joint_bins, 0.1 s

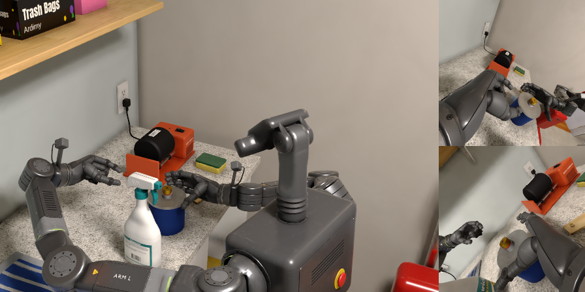R joints 49 56 -59 142 -8 -57 156, 464 -87 996, 50 85 -14, 86 -51 -1, 96, tips 14 -33 109, 21 126 110, 4 127 111, -12 127 108, -30 123 87. L joints 88 25 -61 56 134 -77 7, 561 30 1060, -65 -64 -41, -70 71 0, 29, tips 15 -16 124, 15 -77 125, 6 -43 74, -10 -40 66, -22 -39 59. Torso joints 216. Base. Camera -387 833 1831, 53 -70 -48, -78 -62 5

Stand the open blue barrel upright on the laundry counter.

140 129 133 130 146 123 123 255 128 128 128 128 128 128 128 128 128 128 128 128 128 128 128 128 128 128 128 128 128 128 77 128 128 128 128 128 128 128 128 128 128 128 128 128 128 128 128 128 128 128
